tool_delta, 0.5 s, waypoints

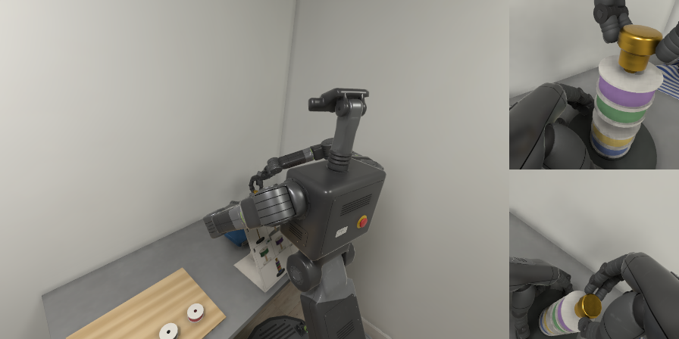R 48 667 1163, 0 100 -1, -72 1 69, 28, tips 14 26 124, 24 69 125, 6 69 125, -10 43 56, -22 42 51. L 27 799 1155, 59 74 33, 42 7 -91, 87, tips 16 4 124, 24 -99 126, 6 -98 126, -10 -40 66, -21 -39 59. Base. Camera 828, 2 41 91, 100 -6 0

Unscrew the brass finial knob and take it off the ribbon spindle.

R500503500498500616510t500495500i500504500m500505500r500497508l501497507 L497501503500500500485t495491501i500500500m500499500r500500501l500500500 B500500500
